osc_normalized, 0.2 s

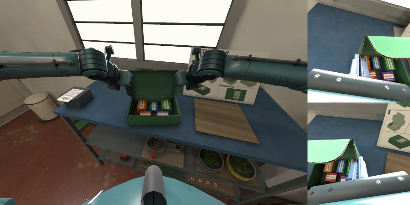R 541 -122 1003, 72 15 -68, 23 -97 4, 2. L 536 125 1006, 72 -15 -68, -23 -97 -3, 2. Base. Head 0 40. Camera 114 0 1248, 77 0 -64, 0 -100 0

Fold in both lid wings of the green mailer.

[-0.047, 0.056, -0.042, 0.046, -0.149, -0.296, 0.99, -0.047, -0.053, -0.044, -0.047, -0.149, 0.305, 1.00, 0.000, 0.000, 0.000, 0.000, 0.000]
